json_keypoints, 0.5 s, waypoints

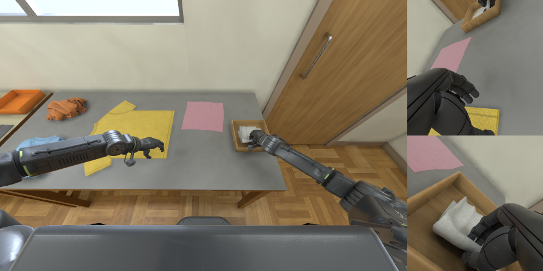R 543 -269 811, 18 0 -98, 98 0 18, 13, tips 12 27 104, 18 52 105, 4 52 105, -11 53 102, -23 54 91. L 429 227 873, 0 0 -100, -64 77 0, 49, tips 12 -9 104, 18 -71 105, 3 -70 105, -11 -71 102, -23 -73 92. Base. Head 0 54. Camera 126 0 1446, 58 0 -81, 0 -100 0
{"right": {"points": [521.8, -269.4, 928.7, 527.0, -269.5, 807.7, 559.0, -269.5, 813.5], "thumb": [12.3, 27.2, 104.3], "index": [18.0, 52.3, 105.5], "middle": [3.5, 52.4, 105.4], "ring": [-10.6, 52.7, 101.9], "little": [-22.9, 53.9, 91.4]}, "left": {"points": [428.8, 227.0, 992.8, 406.5, 253.5, 872.8, 450.9, 200.3, 872.8], "thumb": [12.1, -8.7, 104.3], "index": [17.9, -70.5, 105.0], "middle": [3.2, -70.5, 105.4], "ring": [-10.9, -70.7, 102.3], "little": [-23.5, -72.9, 91.8]}, "base": [0.0, 0.0, 0.000], "head": [0.001, 0.950]}

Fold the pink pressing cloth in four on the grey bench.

{"right": {"points": [531.2, -269.2, 933.6, 515.9, -269.3, 812.1, 564.8, -269.3, 815.9], "thumb": [12.4, 18.7, 104.3], "index": [18.1, 59.7, 105.3], "middle": [3.5, 60.2, 105.2], "ring": [-10.6, 60.4, 101.9], "little": [-23.0, 62.2, 91.5]}, "left": {"points": [428.8, 227.3, 992.7, 406.4, 253.8, 872.7, 451.0, 200.5, 872.8], "thumb": [12.2, -8.7, 104.3], "index": [17.9, -70.7, 105.0], "middle": [3.3, -69.8, 105.4], "ring": [-10.8, -70.1, 102.3], "little": [-23.4, -72.9, 91.9]}, "base": [0.0, -0.1, 0.000]}
